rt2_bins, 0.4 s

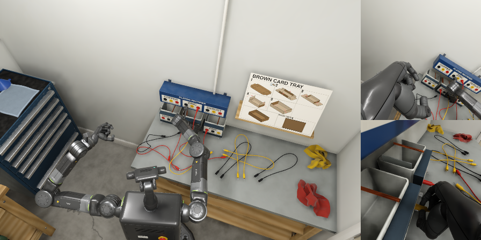R 697 -194 42, 42 -7 -91, -31 -95 -7, 0, tips 13 37 105, 18 57 108, 7 45 63, -10 43 56, -22 42 50. L 419 256 373, 31 -85 -43, -94 -34 0, 24, tips 17 -20 106, 16 -75 108, 6 -43 74, -10 -40 66, -21 -39 60. Base. Camera -370 -179 1602, 59 5 -81, 7 -100 -1

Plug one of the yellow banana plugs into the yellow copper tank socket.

0 124 129 127 128 128 128 254 128 128 128 128 128 128 128 128 128 128 128 128 128 128 128 129 128 128 128 128 128 191 128 128 128 128 128 128 128 128 128 128 128 128 128 128 128 128 128 128
